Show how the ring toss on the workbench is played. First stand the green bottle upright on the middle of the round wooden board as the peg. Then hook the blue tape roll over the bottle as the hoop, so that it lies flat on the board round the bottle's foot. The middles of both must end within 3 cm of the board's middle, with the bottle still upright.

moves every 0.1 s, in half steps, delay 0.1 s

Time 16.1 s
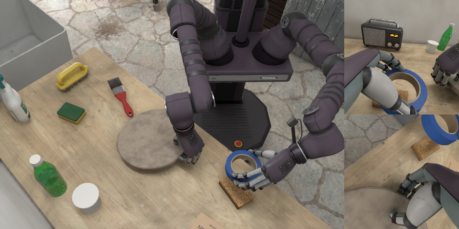C553 R506733386465591525574542448029t515517639i520561641m505560641r487566636l473557621e506650472 L553714361439570536557508582101t514514641i522403642m503392641r487397636l472398621e644691444

R509526498504500507500i500491496
Lt500467504i497515500
hold
R501498501496500496500
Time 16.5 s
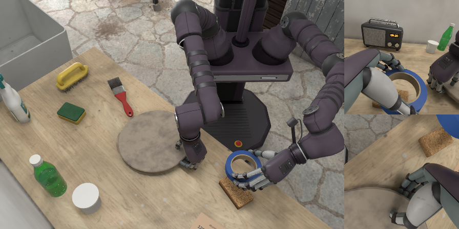C553 R507739385459586529571550451029t515517639i521560641m505560641r487566636l473557621e509653468 L553714361439571535557508582101t514514641i522403642m503392641r487397636l472398621e644691444

hold
hold
R504500502499500499500t501508499i499493497m500496497
Rt500503500i500497499m500499499
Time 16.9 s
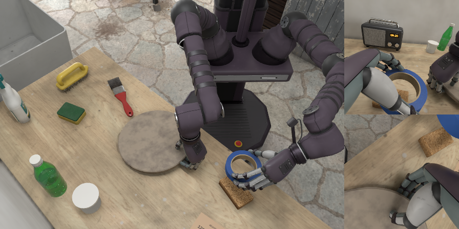C553 R507739385459587528571550451029t515516639i521560641m505560641r487565636l473557621e509652468 L553714361439571535557508582101t515514641i522403642m503392641r487397636l472398621e644691444

R506502500t500499500i500501500m500501500r500501500l500501500 Lt499468504m503520500
R507500499t500497500i500503500m500503500r500504500l500504500 L503496503
R512498495t500495500i500505500m500505500r500506500l500506500
R515496492t500485500i500518499m500512498r500513500l500519500
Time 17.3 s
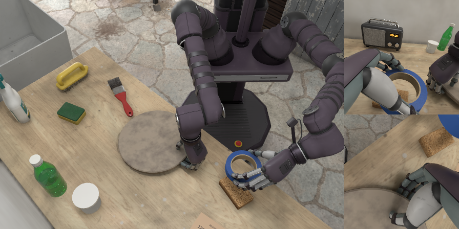C553 R508740385459587528571550451033t515515639i521563641m505562642r487567636l473558621e509653468 L553714361439571535557508582101t515514641i522403642m503392641r487397636l472398621e644691444

R516488491t500491501i499518499m500514498r500510500
R515476492t500497500i500510499
R503446492499500501500i499500500m499505500l500507500
R489420491494504505500i500497501l500505500
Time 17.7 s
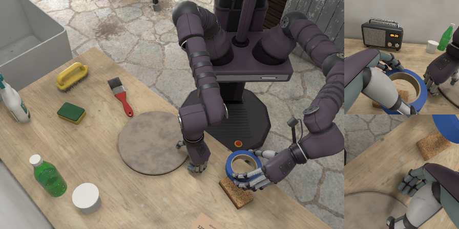C553 R510738383459587528571549450061t515504640i521581640m505578640r487579636l473577621e510653467 L554714361439571535557508582101t515514641i522403642m503392641r487397636l472398621e644691444

R455420484485510511500i500498500
R423438478477518519500
R396454473472522523500 Lt499469504i497515500r501507501
R391462470469522526500
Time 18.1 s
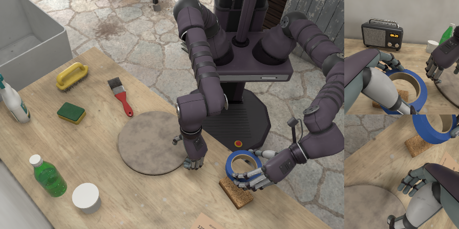C553 R504726380456586524566549443058t515506639i521578640m504579640r487579636l473581621e511650470 L554714361439570535557508582101t515514641i522403642m503392641r487397636l472398621e644691444

R391464470469522526500
R392466471469522528500
R392466471469524528500
R392468471468522527500
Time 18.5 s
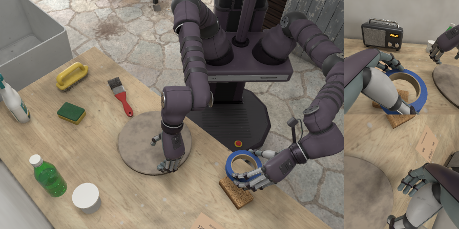C553 R484719374446582516549546426058t515506639i521578640m504579640r487579636l473582621e509647473 L554714361439571535557508582101t515515641i521403642m503393641r487397636l472398621e644691444

R394468470468522527500e491502502
R394468470468522527500
R392470468468522527500
R391476470468522527500
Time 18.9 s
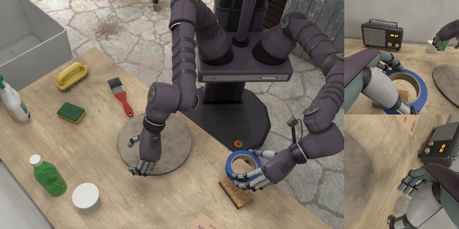C553 R464714368435575510531538413058t515506639i521578640m504579640r487579636l473582621e508647474 L553714361439571535557508582101t515515641i521403642m503393641r487397636l472398621e644691444

R392484468469522528500
R392492468469522528500 Lt499470504i496515500
R393504465468522527500
R392518468468522527500
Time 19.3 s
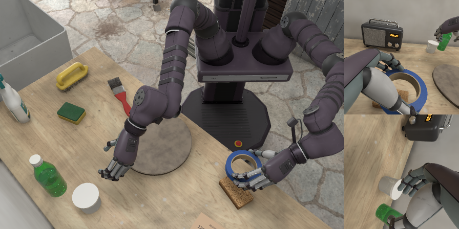C553 R444710362425565507512524404058t515506639i521578640m504579640r487579636l473582621e509650471 L553714361439571535557508582102t515515641i521403642m503393641r487397636l472398621e644691444

R399530470469520526500
R411536471473518524500
R432530476479514519500
R453524484484510515500
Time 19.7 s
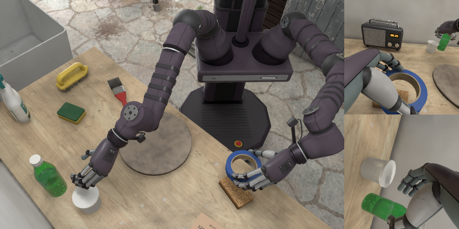C553 R425714357417555507497508400058t515506639i521578640m504579640r487579636l473582621e511660461 L553714361439571535557508582101t515515641i521404642m503393641r487397637l472398621e644691444

R475512490
R490504498
hold
hold
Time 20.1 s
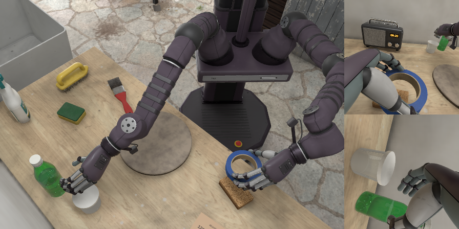C553 R419717354414550507492500400058t515506639i521578640m504579640r487579636l473582621e512666457 L553714360439571535557508582101t515515641i521404642m503393641r487397637l472398621e644691444

hold
Rt500493500i500507500m500507500r500507500l500507500
R497498503t500487500i500513500m500512500r500512500l500512500
R481502503t500489500l500510500
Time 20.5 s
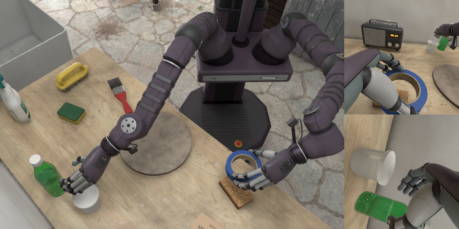C553 R419717354414550507492500400061t515504639i521579640m504580640r487581636l473583621e512666456 L553714361439571535557508582101t515515641i521404642m503393641r487397637l472398621e644691444

R464508505
R449514506i500501500
R440514506
R437514509
